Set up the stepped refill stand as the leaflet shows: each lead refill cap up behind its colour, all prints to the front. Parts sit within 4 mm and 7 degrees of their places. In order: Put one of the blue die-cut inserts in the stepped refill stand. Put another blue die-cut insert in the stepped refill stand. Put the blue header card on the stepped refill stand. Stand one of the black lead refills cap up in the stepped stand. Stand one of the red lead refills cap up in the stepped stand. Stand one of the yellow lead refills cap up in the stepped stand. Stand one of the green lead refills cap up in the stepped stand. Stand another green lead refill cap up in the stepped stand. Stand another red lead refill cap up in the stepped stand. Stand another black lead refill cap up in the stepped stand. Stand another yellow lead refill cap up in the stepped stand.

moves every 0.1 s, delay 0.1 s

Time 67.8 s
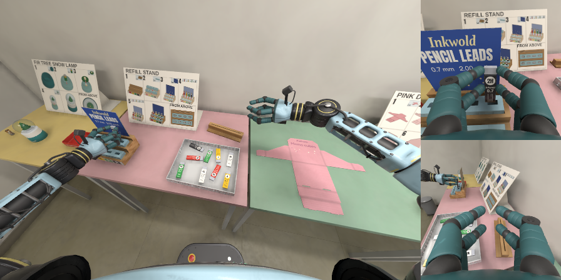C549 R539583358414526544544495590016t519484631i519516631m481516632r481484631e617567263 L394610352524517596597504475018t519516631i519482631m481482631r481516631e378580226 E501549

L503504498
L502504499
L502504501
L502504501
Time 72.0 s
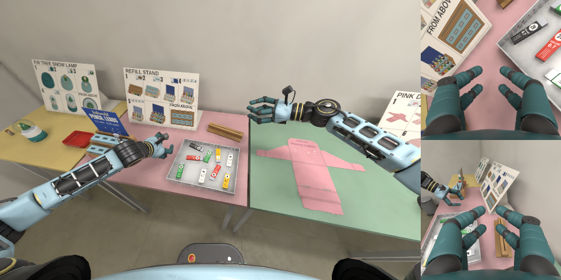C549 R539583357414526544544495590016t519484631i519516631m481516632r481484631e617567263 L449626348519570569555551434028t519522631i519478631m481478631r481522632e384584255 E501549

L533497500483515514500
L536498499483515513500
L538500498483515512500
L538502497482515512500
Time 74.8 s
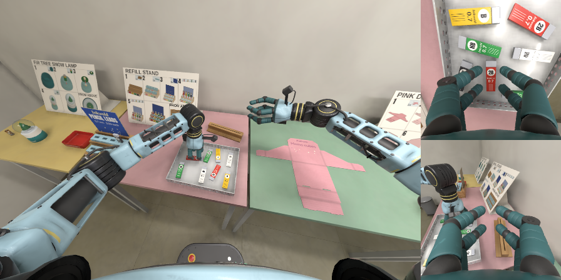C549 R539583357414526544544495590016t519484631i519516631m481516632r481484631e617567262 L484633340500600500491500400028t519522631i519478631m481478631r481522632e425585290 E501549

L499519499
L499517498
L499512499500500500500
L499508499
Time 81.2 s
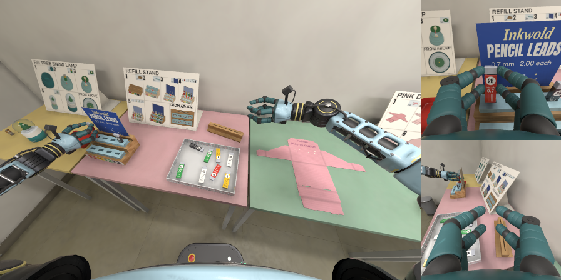C549 R539583357414526544544495590016t519484631i519516631m481516632r481484631e617567263 L363612359523518596597504476018t519517631i519483631m481483631r481517631e374568242 E501549

L500507496507500497500
L498510493510499495500
L497512492511499495500
L497513493510499495500
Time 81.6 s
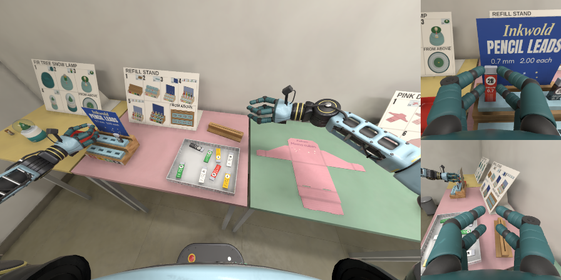C549 R539583357414526544544495590016t519484631i519516631m481516632r481484631e617567263 L362614359523512597597503476018t519517631i519483631m481483631r481517631e376572243 E501549

L498513495508500496500
L500510497
L501508498
hold
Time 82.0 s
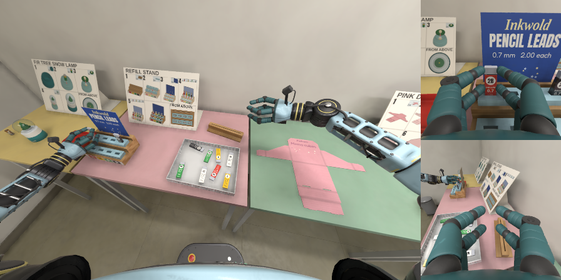C549 R539583357414526544544495590016t519484631i519516631m481516632r481484631e617567263 L361618357523501597597500477018t519517631i519483631m481483631r481517631e379579244 E501549

hold
hold
hold
hold
hold
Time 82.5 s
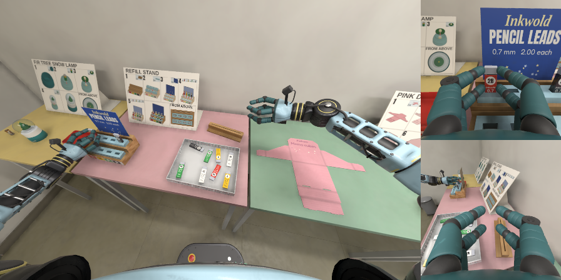C549 R539583357414526544544495590016t519484631i519516631m481516632r481484631e617567263 L362619357523501597597500477018t519517631i519483631m481483631r481517631e379580245 E501549

hold
L502498498
hold
hold
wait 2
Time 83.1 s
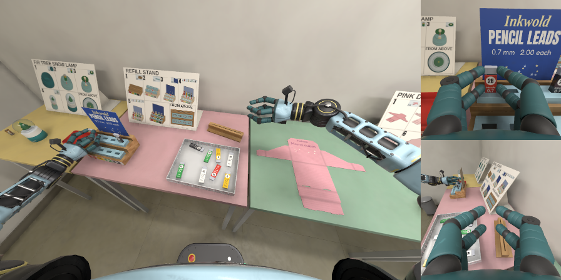C549 R539583357414526544544495590016t519484631i519516631m481516632r481484631e617567263 L362619357523501597597500477018t519517631i519483631m481483631r481517631e379580244 E501549

Lt500498499i500504499m500503499r500496499
L500499498t500501500i500499500m500499500r500499500
L500499495t500502500i500498500m500498500r500502500
L500499492t500504500i500496500m500496500r500504500
L503497486500502503500
L508495482500504505500m500499500r500504500
L518493478499509510500m500499500
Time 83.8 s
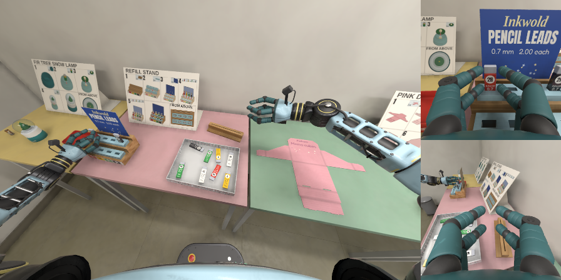C549 R539583357414526544544495590016t519484631i519516631m481516632r481484631e617567263 L362619355523501597597500477025t519520631i519479631m481479631r481520631e378579243 E501549

L529491478498512514500
L540491479497516516500
L548492480497518518500t500501500
L555494480497519518500
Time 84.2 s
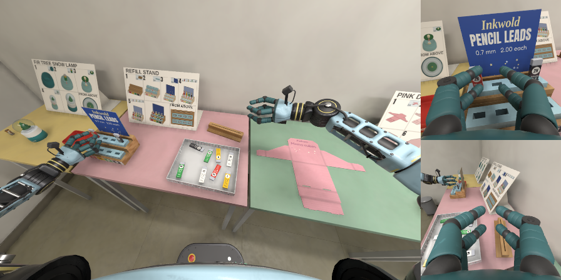C549 R539583357414526544544495590016t519484631i519516631m481516632r481484631e617567263 L369617349533506594593512466027t519521631i519478631m481478631r481522631e375571238 E501549

L560496479498520518500
L565498479498520518500
L568499478499520518500
L569500478499519519500
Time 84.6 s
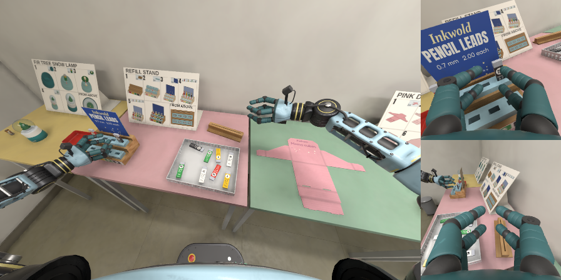C549 R539583358414526544544495590016t519484631i519516631m481516632r481484631e617567263 L387616343549517586581528449028t519522631i519478631m481478631r481522631e372558238 E501549

L568500477500518520500
L566500478501516522500
L563500479503515523500
L559500479503513523500
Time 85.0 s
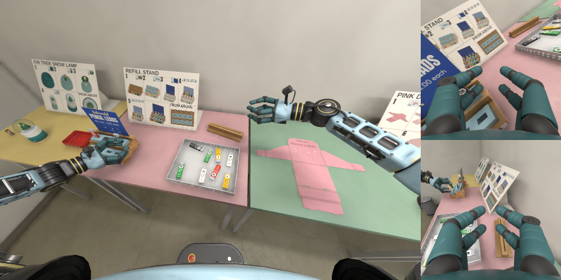C549 R539583357414526544544495590016t519484631i519516631m481516632r481484631e617567263 L409617337559529576562544435028t519522631i519478631m481478631r481522631e372549239 E501549

L556500480504512523500
L553500481504512524500
L551500481505512524500
L549500481505512523500
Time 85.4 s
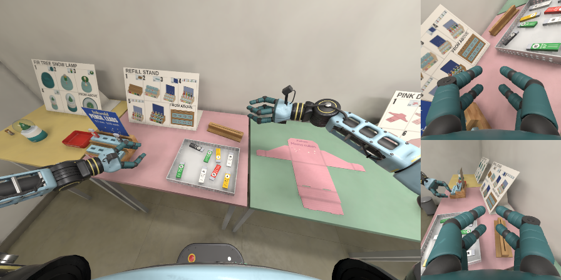C549 R539583357414526544544495590016t519484631i519516631m481516632r481484631e617567263 L427618331559541569540560430028t519522631i519478631m481478631r481522631e372545239 E501549

L549500481505513522500
L549500481504514521500
L547500481504515521500
L546500481504516520500
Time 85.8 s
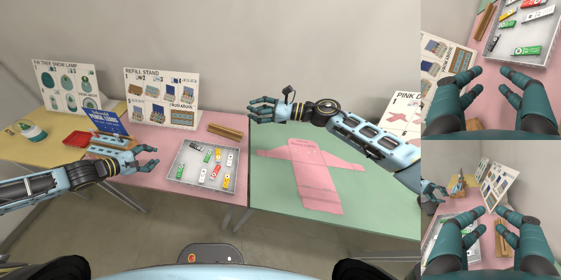C549 R539583358414526544544495590016t519484631i519516631m481516632r481484631e617567263 L442618326556552564514570430028t519522631i519478631m481478631r481522631e372551238 E501549

L544500482505517520500
L542500485505517519500e510555505
L541500488505518519500
L539501492504518519500
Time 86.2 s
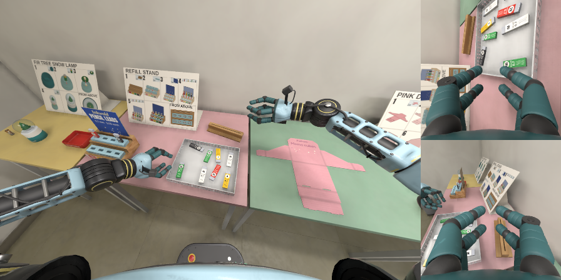C549 R539583358414526544544495590016t519484631i519516631m481516632r481484631e617567263 L456619321554562557485574434028t519522631i519478631m481478631r481522631e373564239 E501549

L539503495504518519500
L538506499503518518500
L538509504502519518500
L537512509500519518500
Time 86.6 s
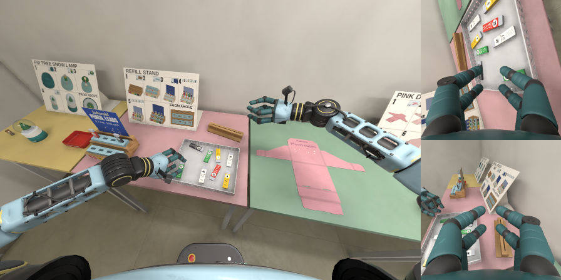C549 R539583358414526544544495590016t519484631i519516631m481516632r481484631e617567263 L469621320551570550458571443028t519522631i519478631m481478631r481522631e380582245 E501549

L538515512498519518500
L538517515496519517500
L539518516495520517500
L538518517494520516500
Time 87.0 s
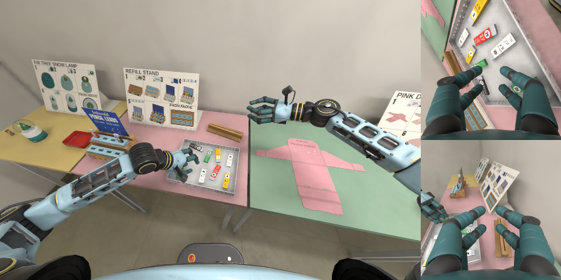C549 R539583357414526544544495590016t519484631i519516631m481516632r481484631e617567263 L480626323545580539434560454028t519522631i519478631m481478631r481522631e392593259 E501549

L538517517493520516500
L536515516493519516500
L534513515493519516500
L532509515493519516500
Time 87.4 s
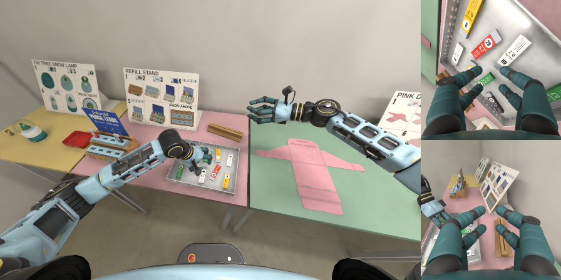C549 R539583357414526544544495590016t519484631i519516631m481516632r481484631e617567263 L492632328537590523416543466028t519522631i519478631m481478631r481522631e408595274 E501549

L529506515493519516500
L526502516494518517500
L522499516495518517500
L519494516495517517500
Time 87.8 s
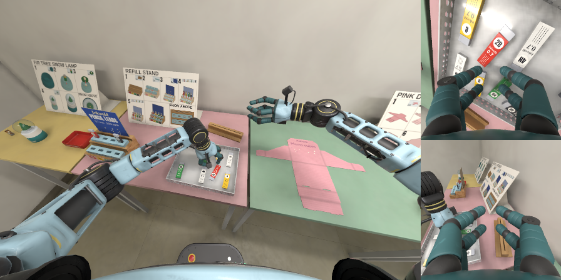C549 R539583357414526544544495590016t519484631i519516631m481516632r481484631e617567263 L502635333523597509405525483028t519522631i519478631m481478631r481522631e425591286 E501549

L515490516496515517500
L511489513497512514500
L507490510498509511500
hold
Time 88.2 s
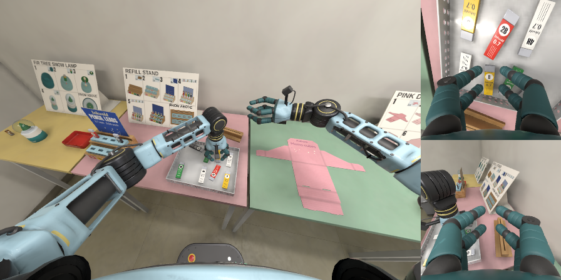C549 R539583357414526544544495590016t519484631i519516631m481516632r481484631e617567262 L507633338506600501400506499028t519522631i519478631m481478631r481522631e441583293 E501549

L500496502
hold
hold
hold
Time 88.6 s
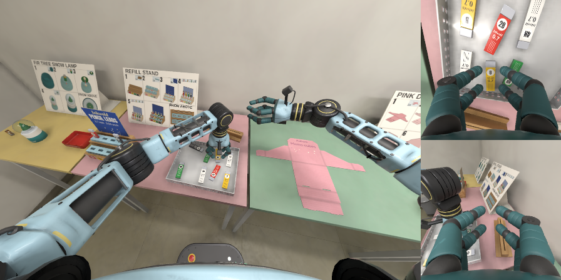C549 R539583357414526544544495590016t519484631i519516631m481516632r481484631e617567262 L508632340501600500400501504028t519522631i519478631m481478631r481522631e446580294 E501549

hold
hold
hold
L497500499
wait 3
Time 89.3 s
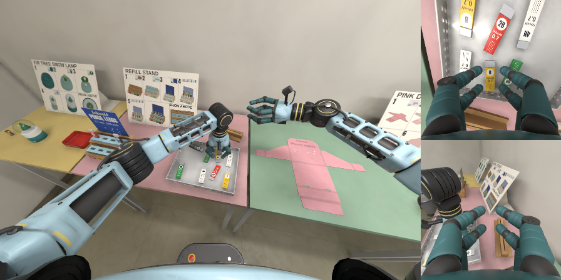C549 R539583357414526544544495590016t519484631i519516631m481516632r481484631e617567262 L508632340501600500400501504028t519522631i519478631m481478631r481522631e446580294 E501549

hold
L500503499500500501500
L500508499501501501500
L500515499
L500519500
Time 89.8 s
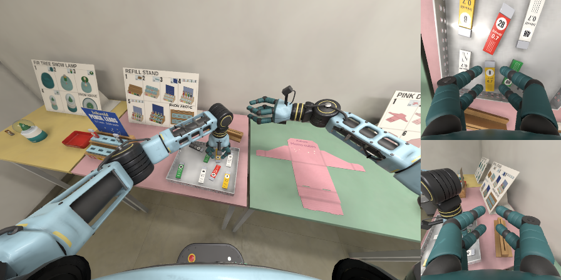C549 R539583357414526544544495590016t519484631i519516631m481516632r481484631e617567262 L508633340500600500400500504028t519522631i519478631m481478631r481522631e446580294 E501549

L500519499
L500517499500500500500
L499512499
L499508499
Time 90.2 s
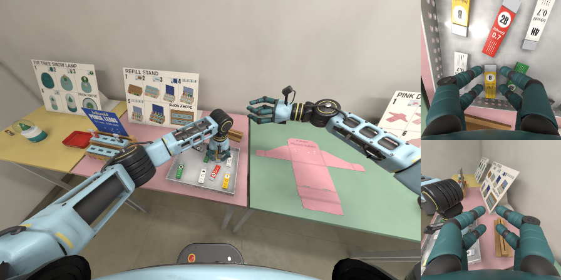C549 R539583357414526544544495590016t519484631i519516631m481516632r481484631e617567262 L508639340499600500400499504028t519522631i519478631m481478631r481522631e447582293 E501549

hold
hold
hold
Lt500496500i500505500m500504500r500494499
hold
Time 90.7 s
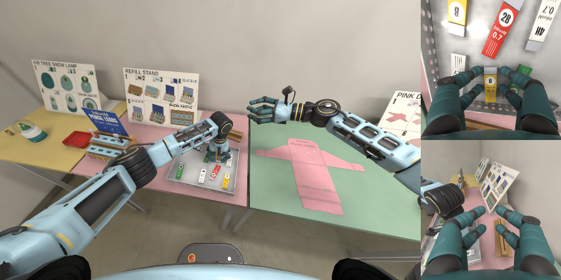C549 R539583357414526544544495590016t519484631i519516631m481516632r481484631e617567263 L508641341499600500400499504028t519522631i519478631m481478631r481522631e448583293 E501549

Lt500496500m500504500r500494500
Lt500496500i500505500m500504500r500495500
Lt500496500m500499500r500501500
Lt500499499i500503499m500503499r500497499
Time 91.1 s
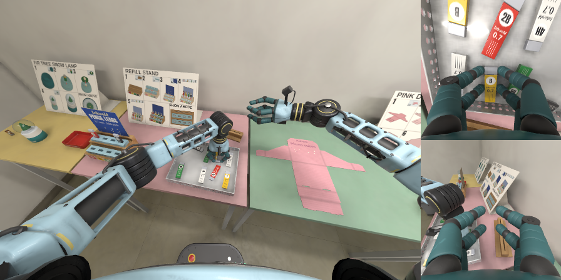C549 R539583357414526544544495590016t519484631i519516631m481516632r481484631e617567263 L508641341500600500400500504020t519518631i519482631m481481631r481517631e448583293 E501549

Lt500496498i500508497m500508497r500492497
Li500509497m500509497r500491497
Li500508497
Lm500507498
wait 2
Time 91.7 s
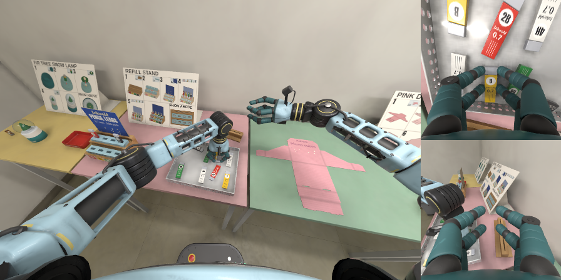C549 R539583357414526544544495590016t519484631i519516631m481516632r481484631e617567263 L508641340499600500400499504018t519517630i519483631m481482630r481517631e448583293 E501549

L499495499
L498491499
L494485500500497498500
L488482500499494495500
L479482501497489491500
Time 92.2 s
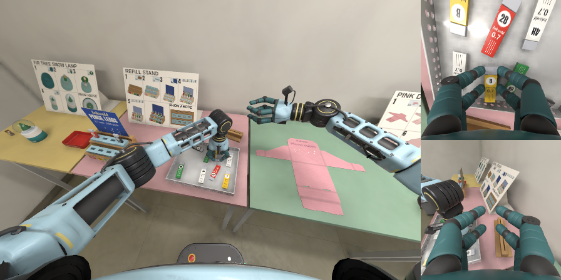C549 R539583357414526544544495590016t519484631i519516631m481516632r481484631e617567262 L507638341500600500400500503018t519517630i519483631m481482630r481517631e447582293 E501549

L471483502496485488500
L463484503496483486500
L459484503496481484500
L455483503496480484500
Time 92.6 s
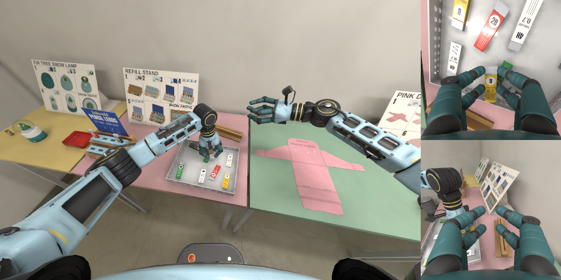C549 R539583357414526544544495590016t519484631i519516631m481516632r481484631e617567262 L499633341513599498402513487018t519517630i519483631m481482630r481517631e436584292 E501549

L453483502496480484500
L452482501497480484500e450506480
L452482500497480484500
L453483499497480483500
